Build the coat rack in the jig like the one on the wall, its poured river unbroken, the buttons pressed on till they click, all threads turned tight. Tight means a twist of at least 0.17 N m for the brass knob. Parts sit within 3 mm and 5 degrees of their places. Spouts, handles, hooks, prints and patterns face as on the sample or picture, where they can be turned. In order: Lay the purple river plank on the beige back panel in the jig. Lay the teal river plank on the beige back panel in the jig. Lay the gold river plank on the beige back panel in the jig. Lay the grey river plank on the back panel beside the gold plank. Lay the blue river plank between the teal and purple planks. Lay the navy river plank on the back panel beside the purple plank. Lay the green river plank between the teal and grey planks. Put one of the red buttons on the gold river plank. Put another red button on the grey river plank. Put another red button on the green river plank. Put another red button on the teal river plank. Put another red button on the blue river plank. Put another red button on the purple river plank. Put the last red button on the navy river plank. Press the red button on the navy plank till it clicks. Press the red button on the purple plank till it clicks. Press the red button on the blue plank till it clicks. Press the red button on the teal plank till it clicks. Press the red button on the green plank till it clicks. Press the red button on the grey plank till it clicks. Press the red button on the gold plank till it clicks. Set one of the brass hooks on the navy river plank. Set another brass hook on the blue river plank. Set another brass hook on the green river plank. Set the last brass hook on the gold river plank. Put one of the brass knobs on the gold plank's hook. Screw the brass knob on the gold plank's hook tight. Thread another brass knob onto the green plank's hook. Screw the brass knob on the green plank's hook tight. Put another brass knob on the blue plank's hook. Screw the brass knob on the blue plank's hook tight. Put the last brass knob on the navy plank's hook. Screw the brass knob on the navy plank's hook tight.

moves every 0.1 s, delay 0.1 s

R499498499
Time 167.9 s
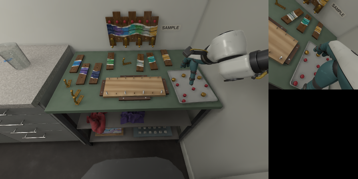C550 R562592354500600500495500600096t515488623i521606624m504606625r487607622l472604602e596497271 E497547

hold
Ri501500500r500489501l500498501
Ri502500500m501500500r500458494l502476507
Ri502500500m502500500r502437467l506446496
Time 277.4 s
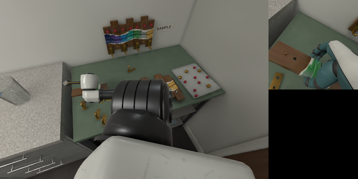C554 R429650361481598497477498597049t515514624i524578625m506578625r490543556l478541551e524613326 E421554

B483486453
B480483444
B478481437
B475479431
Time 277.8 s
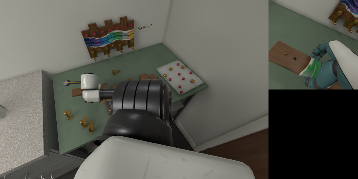C554 R429650361481598497477498597049t515514624i524578625m506578625r490543556l478541551e528613326 E421554

B474478427
B473477423
B471476421
B471476420
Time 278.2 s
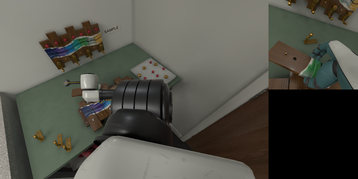C554 R429650361481598497477499597049t515514624i524578625m506578625r490543556l478541551e528613326 E421554

R500498498501500500500 B471476420
B472477422
B473477425
B475479430
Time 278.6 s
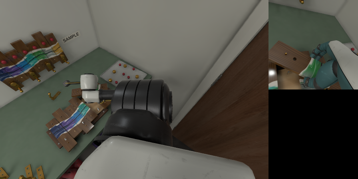C554 R429650360481598497477498597049t515514624i524578625m506578625r490543556l478541551e527613325 E421554

B477481436
B479483442
R499498498 B482485450
B486487459
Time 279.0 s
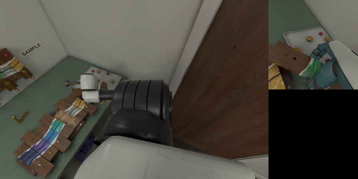C554 R428650360481598498477498597049t515514624i524578625m506578625r490543556l478541551e526613325 E421554

B489490468
Ri499491499m501491499 B493493479
B496496489
hold
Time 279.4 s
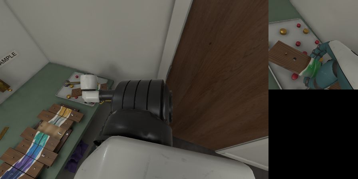C554 R428650360481598498477498597049t515514624i524578625m506579625r490543556l478541551e522613325 E421554

hold
hold
hold
hold
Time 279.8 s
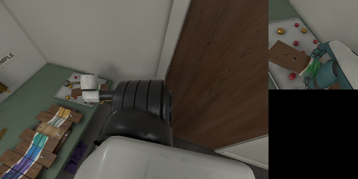C554 R429650361481598498477498597049t515514624i524578625m507579626r490543556l478541551e524613326 E421554

E501500
E515500
E542500
E576500
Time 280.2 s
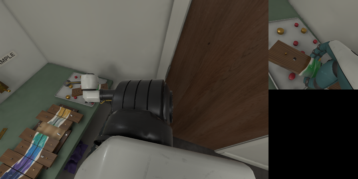C554 R433650363481598498480498598049t515514624i524578625m507579626r490543556l478541551e526613325 E423554

E607500
E631500
E644500
E644500
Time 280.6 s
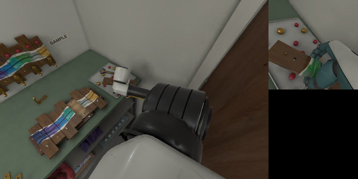C554 R486650378482598506518498598049t515514624i524578625m507579626r490543556l478541551e559613308 E445554

E632500
E608500
Rt502518497m499491498 E575500
hold
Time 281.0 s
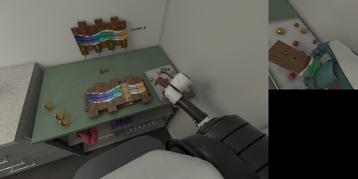C554 R574650359488598515572498569049t515514624i524578625m507579626r490543556l478541551e592613259 E481554

hold
hold
hold
hold
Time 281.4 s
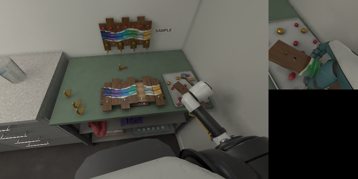C554 R586650351490598516578498562049t515514624i524578625m506579626r490543556l478541551e594613250 E486554

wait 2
R493498501500495500500
R487498502500489500500
R481498503500482500500
R476498504500477500500
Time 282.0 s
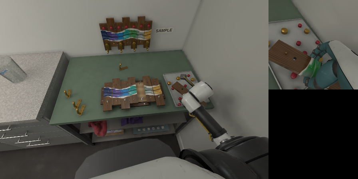C554 R583650351488598515572498570049t515514624i524579625m506579626r490543556l478541551e595613249 E486554

R471497505500472500500
R468497506500469500500
R467498507500468500500
R467498507501469500500
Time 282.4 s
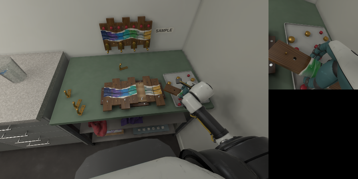C554 R571650353484598509538498593049t516514624i524579625m506579626r490543556l478541551e596612250 E486554

R467497507501469500500
R467497506500468501500
R466497506500468501500
R466498507500468500500
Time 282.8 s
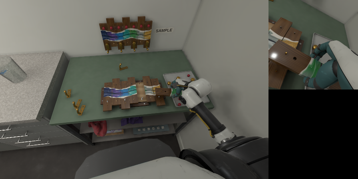C554 R559649355481598502499498600049t516514624i524579625m506579626r490543556l478541551e594613254 E486554

R467498507500468500500
R466497506500468500500
R467498506500468500500
R466498506500468500500
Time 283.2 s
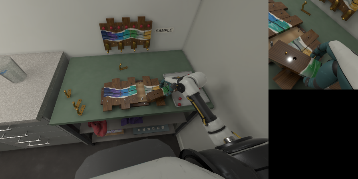C554 R545649358482598493454498589049t516514624i524579625m506579626r490543556l478541551e586617264 E486554

R467497506500468500500
R467497506500468500500
R466497506501468500500
R466497505501468500500
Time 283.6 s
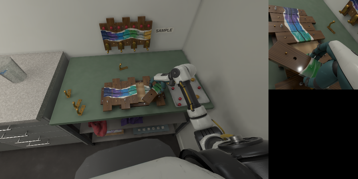C554 R532649360487598486419498558049t516514624i524579625m506579626r490543556l478541551e570621278 E486554

R466497505500468500500
R467498505500469500500
R470502504500472500500
R475506503501476500500
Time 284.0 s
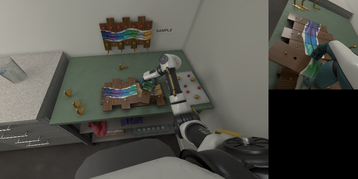C554 R517649362495598481401497511049t516514624i524579625m506579626r490543556l478541551e547616296 E486554

R483509501501483500500
R491510500500491499500
R496507499t500518497
R499501499501499500500
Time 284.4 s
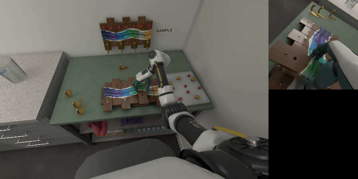C554 R511653363500598480401498489049t516514624i524579625m506579626r490543556l478541551e540613300 E486554

hold
hold
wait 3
R499497498
hold
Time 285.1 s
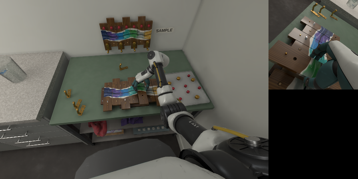C554 R511654363499598481401497489049t515514624i524578625m506579626r490543556l478541551e540613300 E486554

hold
hold
R501500498501501500500
R501502497
R501504498501501500500
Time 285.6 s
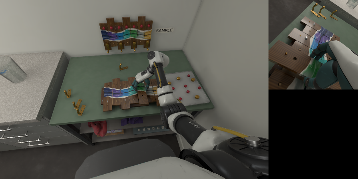C554 R511654363499598482401497490049t515514624i524578625m506579626r490543556l478541551e540614299 E486554

R500504499
R500504499
R499504498
R499504498
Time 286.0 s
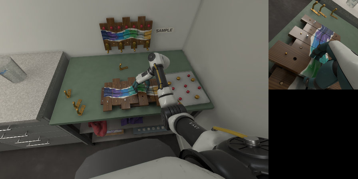C554 R511656363499598483400497490049t515514624i524579625m506579626r490543556l478541551e541615298 E486554

R499503499
R499503499
R499502499
R499501499
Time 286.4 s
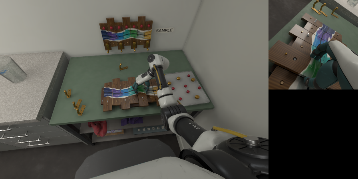C554 R511659363499598483401497490049t515514624i524578625m506579626r490543556l478541551e540615298 E486554

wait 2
R500499499t501509499i500496500m500495499
Rt500501500i500501500m500499500
R500497499t500498500i500502500m500502500
R499495498t500496500i500504500m500504500
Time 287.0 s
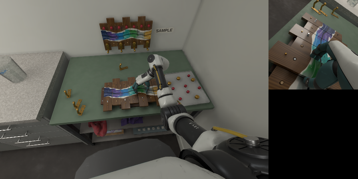C554 R511659363499598483401497490050t515513624i524579626m507579625r490543556l478541551e540615298 E486554

R499491498t500490500i500510500m500510500r500499502l500499502
R499488499t500489500i500511500m500512500r500496504l500499504
R500486499t500493500i500507500m500508500r500499505l500499503
R500487499r500499503l501499505
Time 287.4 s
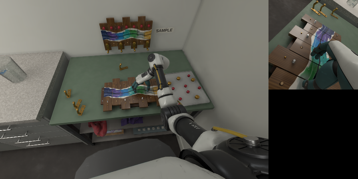C554 R511656363499598483400497490069t515504624i524589626m507589626r490542558l478541553e540615298 E486554

R499492499r500501504
Rl501499504
Rr500500503l500500502
Rl500500501
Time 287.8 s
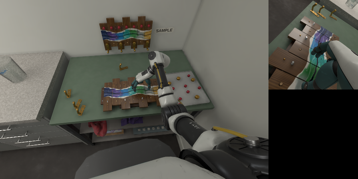C554 R511653363499598483400497490074t515502624i524591626m507592626r490541563l479539559e541614299 E486554

Rr500500502
Ri499501500m500499500r500500501
Rt501497500i498505500m499487497
Rt501492500i495510500m498465482
Rt500488499i493512498m499459463r500499501
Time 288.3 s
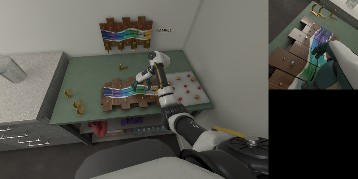C554 R511653363499598483401497490072t515498624i521597626m505574620r490541565l478539559e541614299 E486554

Rt500490499i494508498m501469455
Rt500494499
hold
Rm500499496
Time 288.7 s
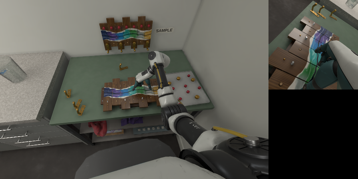C554 R511653363499598483401497490071t515488623i516605624m506544577r490540566l478539559e541614299 E486554

hold
R500502499t500512501i500489501m500500499
R500508499t500511501
R503505499501501500500t500514501i500487501
R509493500501502500500t500512500i500487500
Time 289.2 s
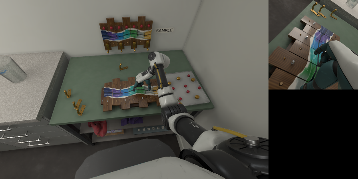C554 R512655363499598483401497490057t515497624i515596625m506543574r490540566l478539559e541614299 E486554

R522486503502505500500t500512500i500487500
R537488507503510500500t500512500i500489500
R548494508504513500500t500501500i500499500
R552497509505513499500t500505500i500495500m500500499r500500499
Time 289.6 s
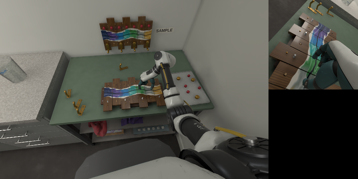C554 R523652365497599486400498501033t515513625i515580625m506543574r490540566l478539559e554615296 E486554

R552498509505513499500t500502500m500501500r500500499
R551498509504513499500t500503500r499500500
R549500509504513498500t500504500m500500501r500500501
R550502509504514498500t500505499i500495499m500499500r500501500
